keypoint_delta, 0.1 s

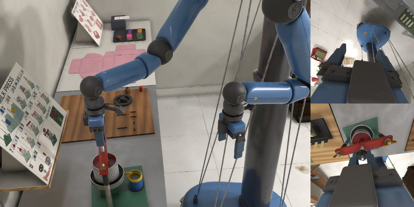R -241 843 1013, 0 100 0, -7 0 100, 28. L 220 870 984, 0 100 0, -38 0 92, 94. Base. Camera 1115, -3 57 82, 100 5 0

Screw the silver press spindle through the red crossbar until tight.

R501500499483500514516500488 L500500500 B500500500
